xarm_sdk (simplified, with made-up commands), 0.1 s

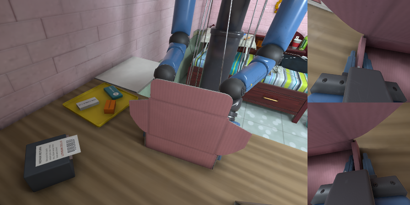R 563 -183 828, 54 -1 -84, -1 -100 0, 24. L 562 48 828, 56 -1 -83, -1 -100 0, 20. Base. Camera 992 -31 1300, -77 -26 -58, -35 93 5
right.set_servo_cartesian([562.6, -182.6, 828.4, 179.8, -32.7, -0.2])
right.set_gripper_position(216)
left.set_servo_cartesian([561.8, 48.0, 827.9, -180.0, -34.1, -0.6])
left.set_gripper_position(179)
base.move(0.0, 0.0, 0.0)

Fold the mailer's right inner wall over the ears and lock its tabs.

right.set_servo_cartesian([563.5, -183.8, 823.4, 179.8, -33.9, -0.2])
right.set_gripper_position(311)
left.set_servo_cartesian([565.1, 47.7, 822.7, -180.0, -34.1, -0.6])
left.set_gripper_position(308)
base.move(0.2, 0.0, 0.0)
